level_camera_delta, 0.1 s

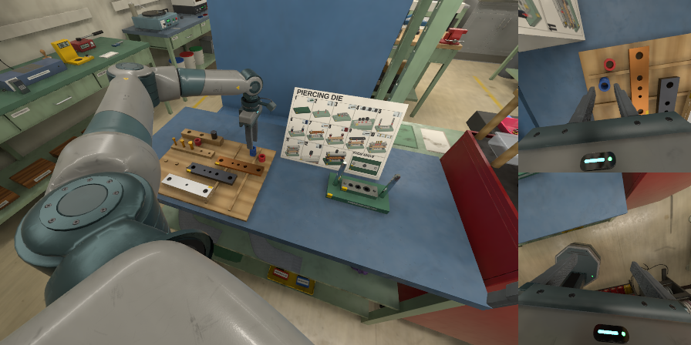R 467 410 17, 0 100 0, 74 0 -67, 128. L -31 558 667, 0 100 0, -33 0 -94, 45. Base. Head 42 48. Camera 643, 0 75 66, 100 0 0

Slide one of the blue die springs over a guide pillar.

R500500500 L500502500500500500500
